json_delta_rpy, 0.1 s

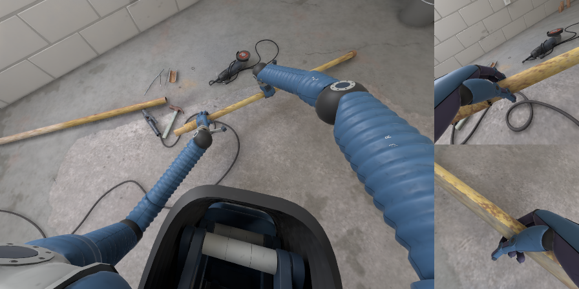R 995 -54 95, 53 10 -84, -57 -69 -44, 0, tips 14 23 145, 19 47 130, 6 27 104, -8 24 94. L 663 233 172, 38 -12 -92, -75 -62 -22, 29, tips 18 -50 141, 24 -98 142, 6 -90 143, -11 -88 137. Camera 282 21 959, 31 18 -93, 21 -97 -12

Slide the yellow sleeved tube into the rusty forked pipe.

{"right": {"grip": 0.11, "thumb": {"thumb_x": 6.4, "thumb_y": -15.6, "thumb_z": 1.4}, "index": {"index_x": -1.6, "index_y": 12.7, "index_z": 5.4}, "middle": {"middle_x": -0.7, "middle_y": 7.2, "middle_z": 10.2}, "ring": {"ring_x": -1.4, "ring_y": 6.3, "ring_z": 10.0}}, "left": {"grip": 0.12}}
